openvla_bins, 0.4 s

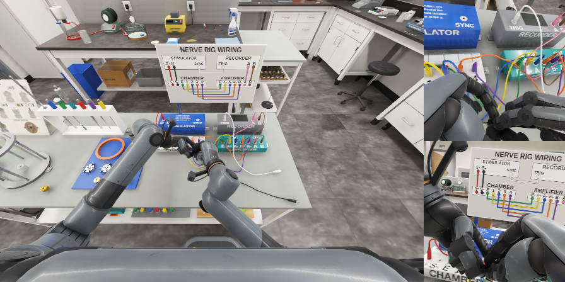R -66 50 603, -53 17 83, 14 -95 28, 0, tips 14 41 124, 24 56 125, 6 59 125, -13 40 62. L -75 58 626, 67 71 20, -6 33 -94, 0, tips 16 -36 107, 25 -56 109, 6 -45 64, -14 -43 56. Base. Head 0 52. Camera 661, 0 -62 -79

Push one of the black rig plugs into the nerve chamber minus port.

128 128 128 128 128 128 0 128 128 128 128 128 128 128 128 128 128 128 126 128 128 128 128 128 128 0 128 128 128 128 128 128 128 128 128 128 128 128 128 128 128 128 128
